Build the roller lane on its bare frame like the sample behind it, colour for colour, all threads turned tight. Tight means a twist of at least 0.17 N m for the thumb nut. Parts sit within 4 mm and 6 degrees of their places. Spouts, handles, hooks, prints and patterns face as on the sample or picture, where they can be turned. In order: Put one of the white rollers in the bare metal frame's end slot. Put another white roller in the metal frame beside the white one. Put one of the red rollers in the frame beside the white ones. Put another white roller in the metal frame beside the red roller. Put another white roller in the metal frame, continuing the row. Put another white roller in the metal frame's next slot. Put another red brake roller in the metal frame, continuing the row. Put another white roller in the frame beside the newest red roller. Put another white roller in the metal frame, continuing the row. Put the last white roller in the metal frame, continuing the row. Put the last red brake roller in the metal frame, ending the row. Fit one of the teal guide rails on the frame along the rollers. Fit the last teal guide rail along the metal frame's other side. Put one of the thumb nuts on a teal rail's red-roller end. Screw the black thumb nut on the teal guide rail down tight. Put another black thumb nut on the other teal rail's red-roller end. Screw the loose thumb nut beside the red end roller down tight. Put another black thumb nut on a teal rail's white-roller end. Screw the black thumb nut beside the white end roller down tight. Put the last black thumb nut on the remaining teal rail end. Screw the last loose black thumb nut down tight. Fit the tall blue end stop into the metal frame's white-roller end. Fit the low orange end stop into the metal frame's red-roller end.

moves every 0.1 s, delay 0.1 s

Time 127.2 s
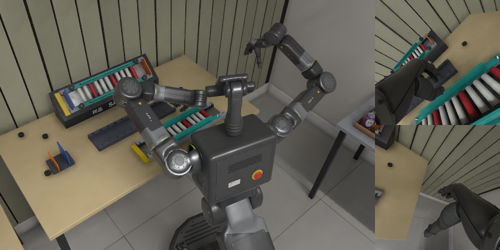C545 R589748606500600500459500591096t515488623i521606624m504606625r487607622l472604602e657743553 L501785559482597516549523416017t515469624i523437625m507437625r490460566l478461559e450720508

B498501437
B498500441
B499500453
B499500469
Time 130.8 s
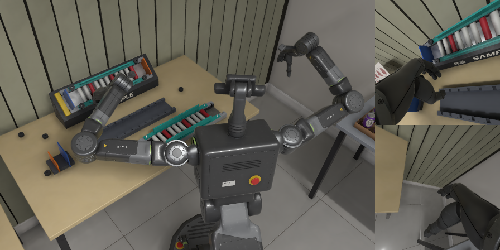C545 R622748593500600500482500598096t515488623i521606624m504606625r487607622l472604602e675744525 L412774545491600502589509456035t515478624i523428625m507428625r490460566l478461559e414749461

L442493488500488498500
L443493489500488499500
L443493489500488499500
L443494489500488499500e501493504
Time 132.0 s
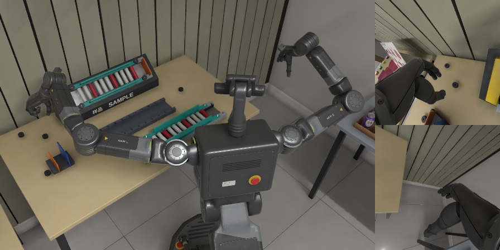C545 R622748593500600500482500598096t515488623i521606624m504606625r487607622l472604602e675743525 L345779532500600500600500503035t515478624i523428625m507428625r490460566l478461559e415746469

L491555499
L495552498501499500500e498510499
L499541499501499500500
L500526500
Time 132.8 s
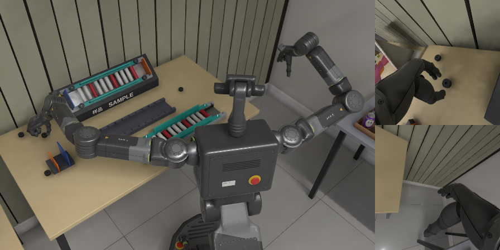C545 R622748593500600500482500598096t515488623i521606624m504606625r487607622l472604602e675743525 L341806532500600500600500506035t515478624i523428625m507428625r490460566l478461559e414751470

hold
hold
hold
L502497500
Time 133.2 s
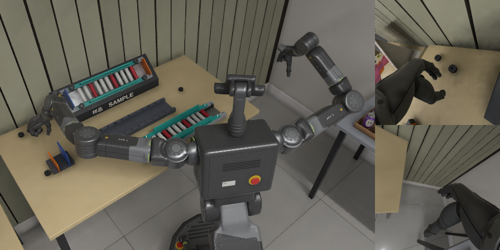C545 R622748593500600500482500598096t515488623i521606624m504606625r487607622l472604602e675743525 L341806532500600500600500506035t515478624i523428625m507428625r490460566l478461559e414751470

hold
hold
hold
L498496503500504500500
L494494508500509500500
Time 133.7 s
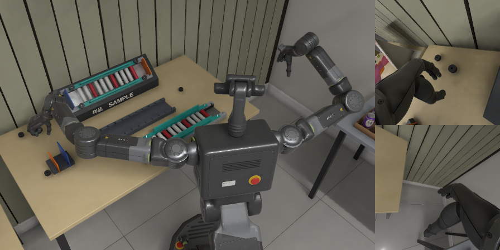C545 R622748593500600500482500598096t515488623i521606624m504606625r487607622l472604602e675743525 L341805532500600500600500506035t515478624i523428625m507428625r490460566l478461559e414751470

L490491515500515500500
L487490518500519500500
L485491520500521500500
L485496519500520501500
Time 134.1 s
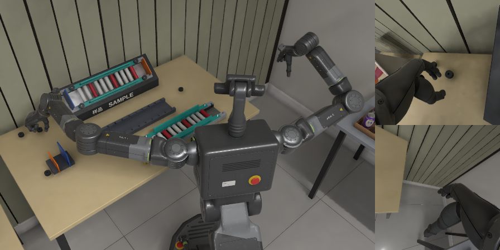C545 R622748593500600500482500598096t515488623i521606624m504606625r487607622l472604602e675743525 L337803537501600500599499489035t515478624i523428625m507428625r490460566l478461559e415750475

L489504515500515501500
L494510508500509501500
L498508502
hold
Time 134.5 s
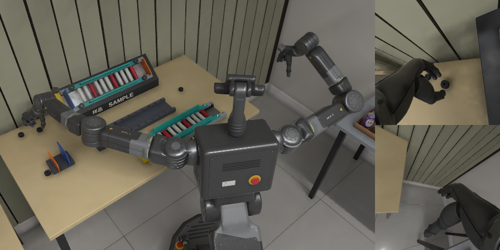C545 R622748593500600500482500598096t515488623i521606624m504606625r487607622l472604602e675744525 L333805543500600500595500468035t515478624i523428625m507428625r490460566l478461559e417753486

hold
hold
hold
L501504500
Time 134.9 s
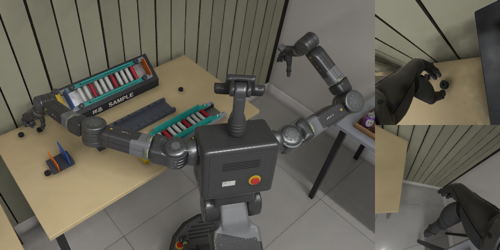C545 R622748593500600500482500598096t515488623i521606624m504606625r487607622l472604602e675743525 L333805543500600500595500467035t515478624i523428625m507428625r490460566l478461559e417753486

L501510501
L501513500
L501512500
L501507499
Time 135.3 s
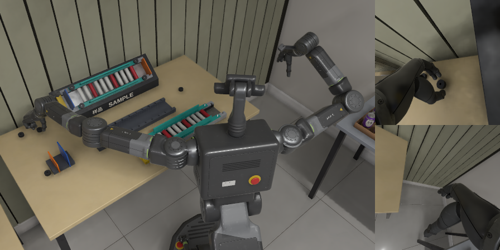C545 R622748593500600500482500598096t515488623i521606624m504606625r487607622l472604602e675743525 L333810543500600500595500468035t515478624i523428625m507428625r490460566l478461559e417755487

hold
hold
Lt500497500i500502500m500503500
Lt500492500i500508500m500509500
Lt500498500i500501500m500501500
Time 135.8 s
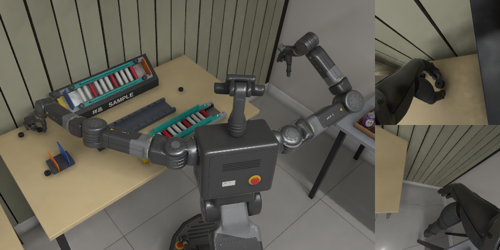C545 R622748593500600500482500598096t515488623i521606624m504606625r487607622l472604602e675743525 L333811544500600500595500468034t515478624i523429625m507429625r490460566l478461559e417755487

Lt501492498i500504499m499504498r500500499l501500499
Lt500498500i500504500m500504500r499500500l501500500
Lt500498500i500504500m500504500
Lt500501500i500499500m500499500r500500501
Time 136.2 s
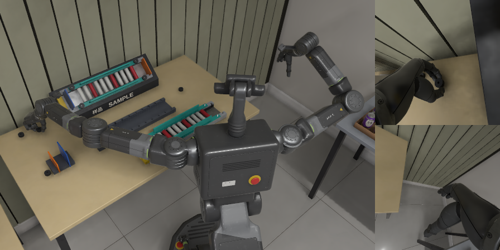C545 R622748593500600500482500598096t515488623i521606624m504606625r487607622l472604602e675743525 L333811544500600500595500468022t515471623i523434625m506434625r490460565l479461559e417755487

Lt501491498i500501499m500501499r500500499l500500499
Lt502483495i499505498m500505497r500500497l500500497
Lt502482494i499509497m499508496l501500497
L501497499t501484495i499510497m499509496r500500497
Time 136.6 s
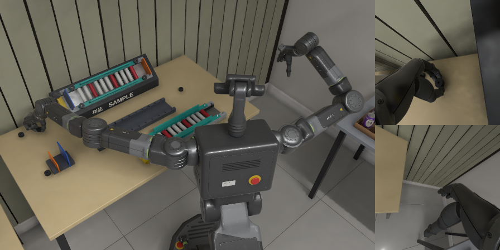C545 R622748593500600500482500598096t515488623i521606624m504606625r487607622l472604602e675743525 L333811543500600500595500468020t516469623i524434625m506434625r490460565l479461558e417755487

L501490499t501484495i499511497m499510497r500500497l501499497
L501481499
L501470499m500508498r500500497
L501464499r500499497l500500498
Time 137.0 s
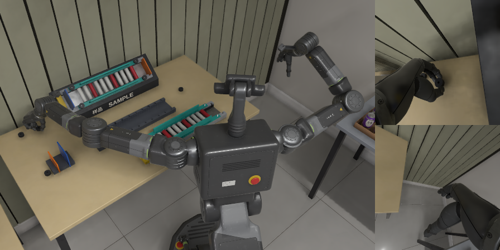C545 R622748593500600500482500598096t515488623i521606624m504606625r487607622l472604602e675743525 L333808543500600500595500468019t516469623i524435625m505436624r490460561l479460555e417754486

L501460499
L501457499
L502450499r500499498l500499499e504477509
L505444499
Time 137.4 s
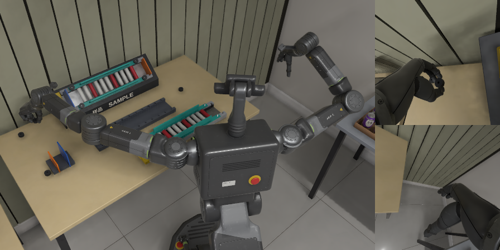C545 R622748593500600500482500598096t515488623i521606624m504606625r487607622l472604602e675743525 L332794543500600500595500468019t516469623i524435625m505436625r490459558l479460553e418749487

L510440499500501500500
L517443499r500499499l500499499
L526453500500502500500
L533466499500503500500
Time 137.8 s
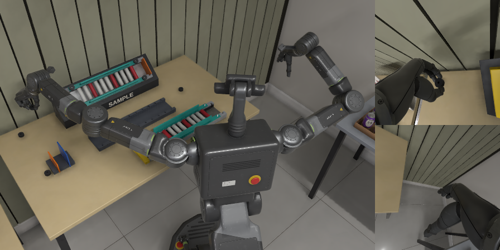C545 R622748593500600500482500598096t515488623i521606624m504606625r487607622l472604602e675743525 L336772543500600500594500467019t516469623i524435625m505436625r490458557l478459552e419739487

L540480497500503500500
L547491498500503500500e492507460
L554500499500504499500
L559506500500505499500
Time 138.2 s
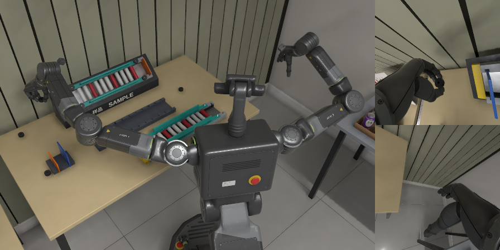C545 R622748593500600500482500598096t515488623i521606624m504606625r487607622l472604602e675743525 L350763543499600500593501463019t516469623i524435625m505436625r490458556l478458551e416738472

L563507500500505499500
L563508500500504499500t500483495r499499499
L563508500500505499500
L562508500500505499500
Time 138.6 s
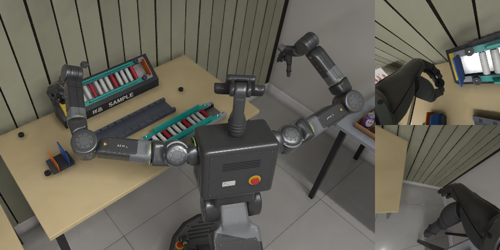C545 R622748593500600500482500598096t515488623i521606624m504606625r487607622l472604602e675743525 L377766543499600501590501457019t515469623i524435625m505436625r490457556l478458551e414747459

L562508501499505499500
L563508502499505498500
L562508503499505498500
L562508503500505499500e501493504
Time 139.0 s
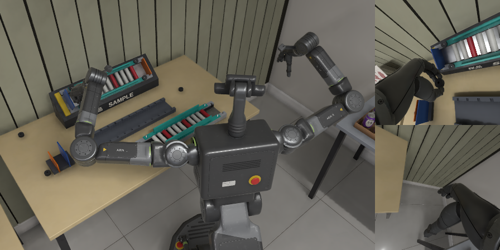C545 R622748593500600500482500598096t515488623i521606624m504606625r487607622l472604602e675743525 L398768543499600500588501452019t515469624i524435625m505436625r490457556l478458551e414749458

L563509504500505499500e502487508
L563508504500505499500e501485513
L562508505499504499500e502481519
L562508506499505499500
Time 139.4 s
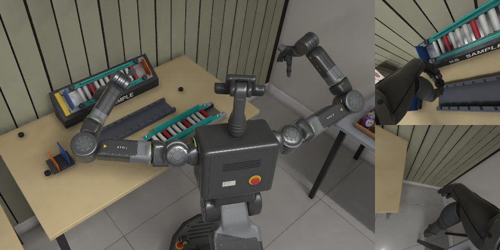C545 R622748593500600500482500598096t515488623i521606624m504606625r487607622l472604602e675743525 L422772545499600501585501447019t515469624i524435625m505436625r490457556l478458551e415745460

L561508506499505499500
L561508506500505499500
L560507507500504499500e512470537
L561507507500505499500e517468541
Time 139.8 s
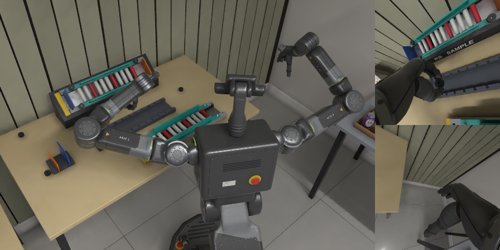C545 R622748593500600500482500598096t515488623i521606624m504606625r487607622l472604602e675743525 L446775547499600500581500441019t515469624i524435625m505436625r490457556l478458551e417736471

L561507508500505499500t502482494m501508497e522468545
L560508508500505499500e527472548
L561508509500505499500e532474551
L561507509500505499500e537477551
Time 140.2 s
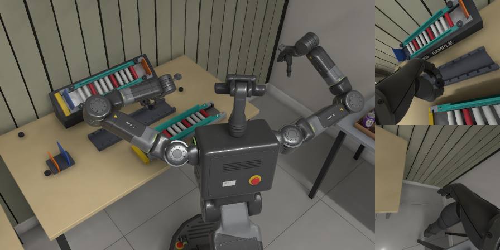C545 R622748593500600500482500598096t515488623i521606624m504606625r487607622l472604602e675743525 L473779551500600500577500436019t515469624i524435625m507436625r490457556l478458551e428721494

L560507510500504499500e541480550
L559507510500504499500e546484548
L560507511500505500500
L559507511500505500500
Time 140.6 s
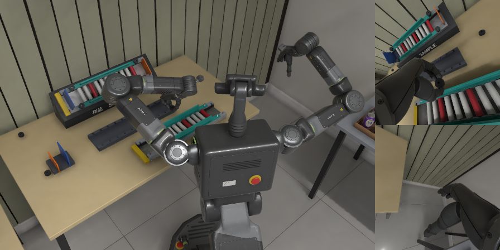C545 R622748593500600500482500598096t515488623i521606624m504606625r487607622l472604602e675743525 L494782555500600500573500432019t515469624i524435625m507436625r490457556l478458551e441715509

L558507512500505499500
L559507512500505499500e553497533
L559507512501505499500
L559507512501504500500
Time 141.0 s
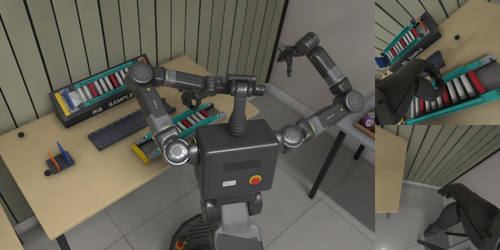C545 R622748593500600500482500598096t515488623i521606624m504606625r487607622l472604602e675743525 L517785560500600499569499427019t515469624i524435625m507436625r490457556l478458551e461714524

L557509512501504499500
L552512511500504499500
L543516509500504499500e542511514
L527518506e528511510
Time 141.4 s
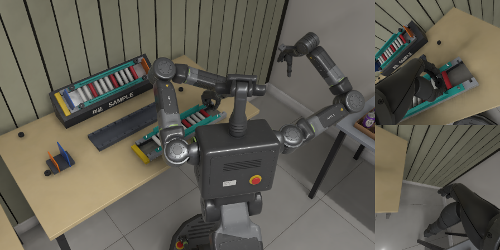C545 R622748593500600500482500598096t515488623i521606624m504606625r487607622l472604602e675743525 L540789565500600500565500424019t515469624i524435625m507436625r490457556l478458551e482716534

L512517502e513515509
L503510500e504514507
Lt503482494i498510498
L499499499501501500500
